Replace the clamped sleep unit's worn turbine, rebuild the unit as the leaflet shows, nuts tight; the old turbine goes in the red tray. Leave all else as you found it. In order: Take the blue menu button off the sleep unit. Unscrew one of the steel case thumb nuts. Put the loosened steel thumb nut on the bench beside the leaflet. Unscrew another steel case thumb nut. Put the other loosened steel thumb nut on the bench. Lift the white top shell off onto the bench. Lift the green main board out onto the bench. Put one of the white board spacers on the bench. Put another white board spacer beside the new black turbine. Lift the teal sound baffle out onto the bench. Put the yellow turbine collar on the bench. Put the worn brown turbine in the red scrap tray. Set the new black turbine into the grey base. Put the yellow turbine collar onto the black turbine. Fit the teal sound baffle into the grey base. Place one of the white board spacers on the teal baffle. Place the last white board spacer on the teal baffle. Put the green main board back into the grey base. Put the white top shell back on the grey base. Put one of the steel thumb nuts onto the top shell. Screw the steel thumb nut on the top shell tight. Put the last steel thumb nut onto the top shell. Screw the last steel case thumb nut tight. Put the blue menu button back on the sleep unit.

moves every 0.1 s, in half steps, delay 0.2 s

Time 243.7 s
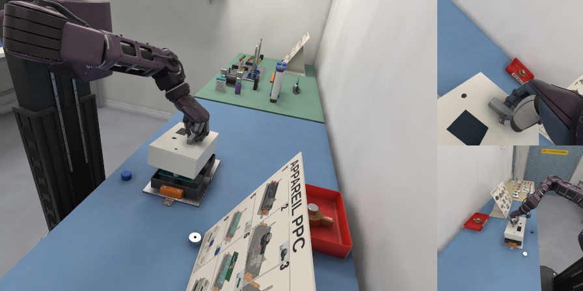C530 R493587412497600499596503472011t514525605i520548606m506548605r492536547l482535543e426523372

R500478503
R499484506
hold
R500494503
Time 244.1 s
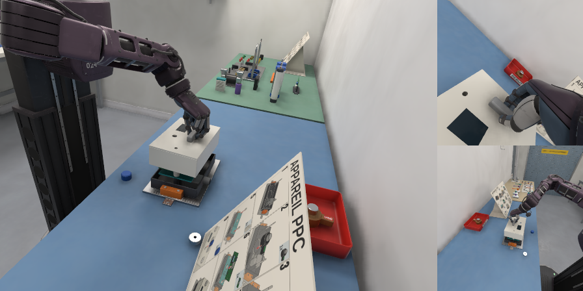C530 R493584412497600499596503472011t514525605i520548606m506548605r492536547l482535543e425522372

hold
hold
hold
R498500504500496500500
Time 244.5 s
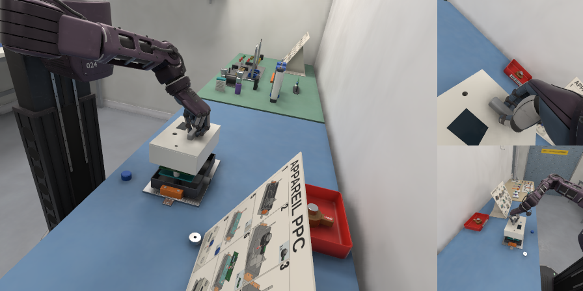C530 R493583412497600499596503472011t514525605i520548606m506548605r492536547l482535543e425521372

R498504504500492497500
R498504504500492497500
hold
R500498503500498500500t501522492
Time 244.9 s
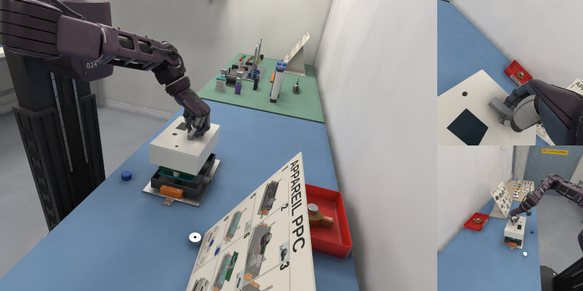C530 R493584412498600499597502475011t514525605i520548606m506548605r492536547l482535543e424522371

hold
hold
hold
R498506504
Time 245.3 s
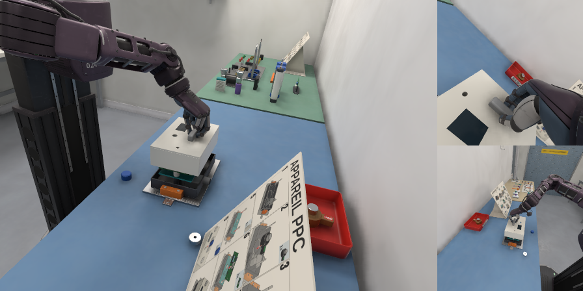C530 R493584412498600499597502477011t513525605i520548606m506548605r492536547l482535543e424522371

R500512503501498502500
R500510503
R501504502
hold
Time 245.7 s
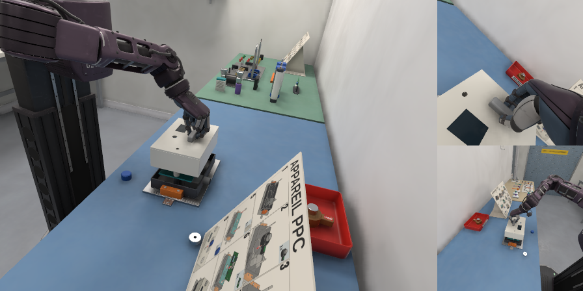C530 R493585412498600499597502477011t513525605i520548606m506548605r492536547l482535543e424523371

R499500506
R497500505
hold
R496498501
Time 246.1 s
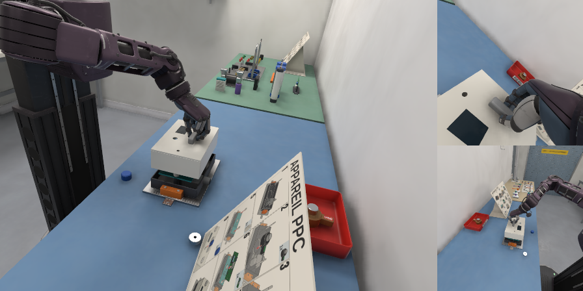C530 R493586412497600500597502477011t513525605i520548606m506548605r492536547l482535543e424524371

R496500501
R497500500
R500500500
R503500500
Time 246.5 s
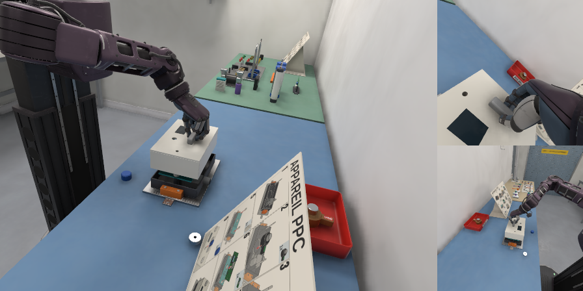C530 R493586412498600500597502477011t513525605i520548606m506548605r492536547l482535543e424524371

R502500503
R501502504
R499504506
hold
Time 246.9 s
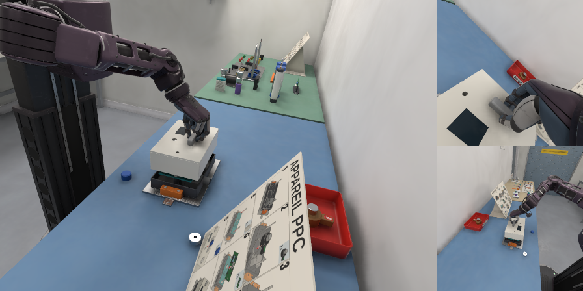C530 R493587411497600500597502477011t513525605i520548606m506548605r492536547l482535543e424524371

R498500504
hold
hold
R497504502
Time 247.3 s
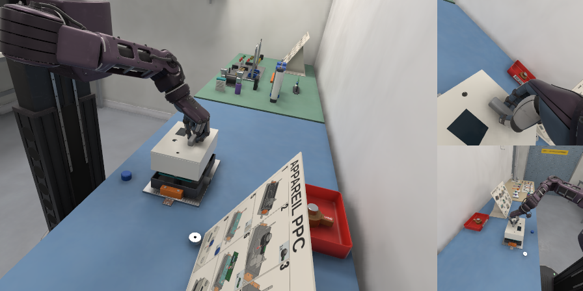C530 R493588412498600499597502477011t513525605i520548606m506548605r492536547l482535543e425525371

R498510501
hold
R501504502
R501500504
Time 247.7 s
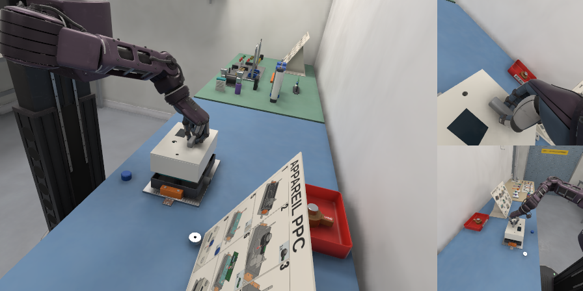C530 R493589412497600500597502477011t513525605i520548606m506548605r492536547l482535543e425526371

R499500506
hold
R497500505
R497500502
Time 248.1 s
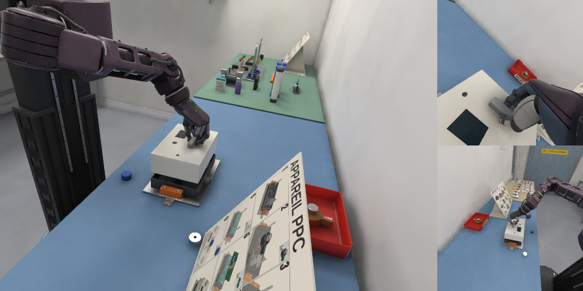C530 R493590412497600499597502477011t513525605i520548606m506548605r492536547l482535543e425526371

R496500501t500521492
R497500500
R500502500
R501504502
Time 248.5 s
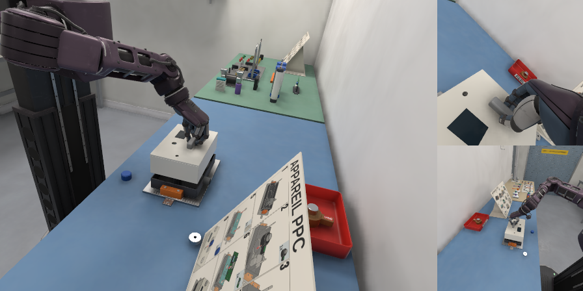C530 R493590412498600499597502477011t513525605i520548606m506548605r492536547l482535543e425526371

R501504504
R499502506
R498500504
hold
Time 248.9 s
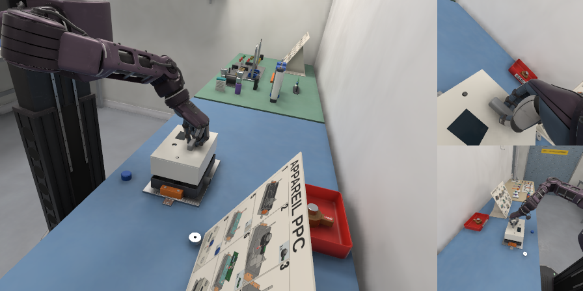C530 R493591412498600499597502477011t513525605i520548606m506548605r492536547l482535543e425527371

hold
R498506504497500500500
R498512504497502500500
R498518504e505504503
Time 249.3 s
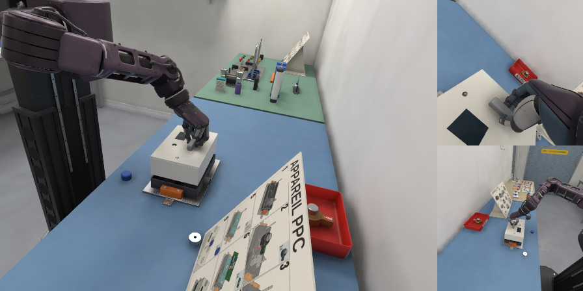C530 R493591412498600499597502477011t513525605i520548606m506548605r492536547l482535543e425527371

R498516504
R498508504
hold
hold
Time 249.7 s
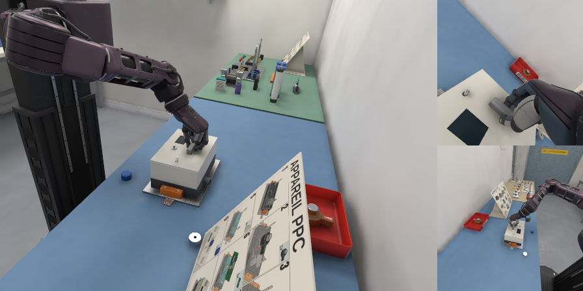C530 R493595412498600498597502476011t513525604i520548606m506548605r492536547l482535543e426528372

R498500501t501516495i498491497m499493497
Rt500506499i499497499m500497499
Rt500499500i500501500m500501500
Rt500497500i500503500m500503500
Rt500495500i500505500m500505500
Rt500484499i501519499m500519499r500500501l500499503
Rt500484499i500521499m500521499r500498505
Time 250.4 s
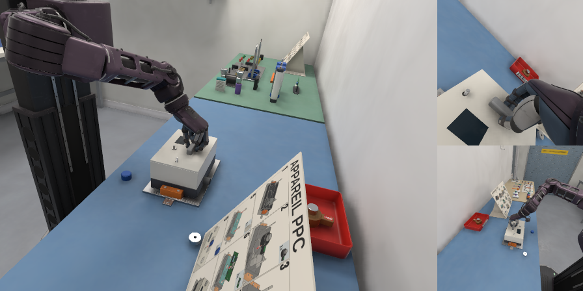C530 R493595412498600498597502476017t513521605i520551606m506551605r492536547l482535543e426528372

Rt499489500i500519499m499517500r500499504l501498505
Ri499508500m499507500l500500503
Rr500498503l500500502
Ri500499500r500498503l500500501
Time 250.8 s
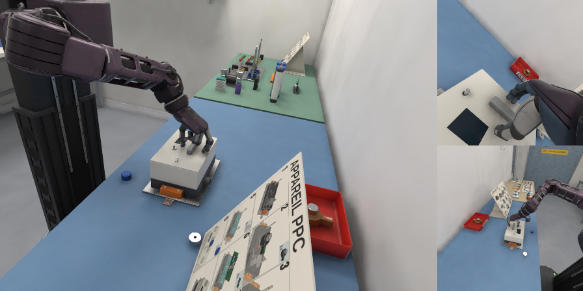C530 R493595412498600498597502476052t512507604i520572605m506571605r492535551l482533547e426528372

Ri500499500r500499503l500500501
R500496503i500499500r500501502l501499502
R500486503
R498474507
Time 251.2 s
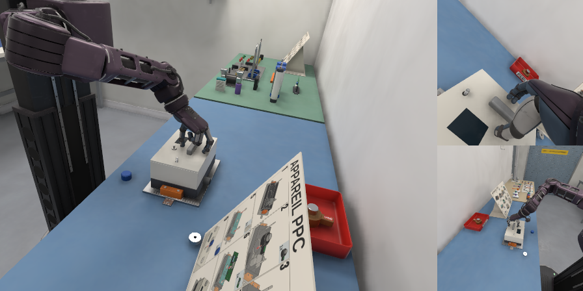C530 R493595412498600498597502476052t512507605i520571605m505571605r492533555l482533549e426528372

R492468519500494500500
R484468535500488500500
R474478558500476500500
R466490577500468500500
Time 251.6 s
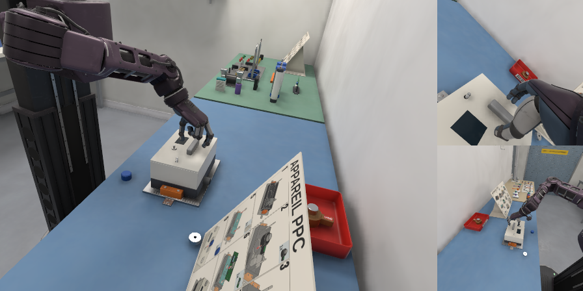C530 R492589415498600498598502480051t512507605i520571605m505571605r492534555l482533550e426525372

R461500589502460499500e516498510
R460506592502460499500e522498516
R460510592502460499500
R461514589503460500500
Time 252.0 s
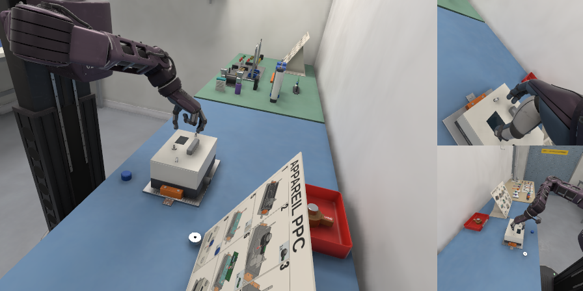C530 R485589431499600498600501505051t512507605i520571605m505571605r492534555l482533550e429524374

R461518589503458500500
R462524588502460499500
R465532578502468499500
R474540561503476500500e531530529
